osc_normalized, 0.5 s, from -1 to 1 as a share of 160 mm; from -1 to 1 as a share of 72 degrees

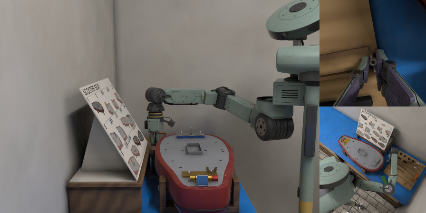R 714 11 32, 0 0 -100, -17 99 0, 11. Base. Camera 134 1349 451, 38 -91 -15, -92 -38 -2

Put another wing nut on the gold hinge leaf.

[-0.023, 0.029, 0.181, 0.000, 0.000, 0.000, 1.00, 0.000, 0.000, 0.000]
